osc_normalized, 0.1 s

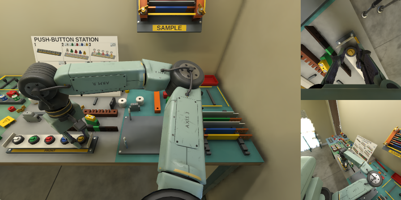R 373 362 56, 0 0 -100, -98 19 0, 31. Base. Camera 232 31 484, 67 27 -69, 38 -93 0

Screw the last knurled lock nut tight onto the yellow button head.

[0.000, 0.000, 0.000, -0.002, 0.000, -0.267, 0.62, 0.000, 0.000, 0.000]
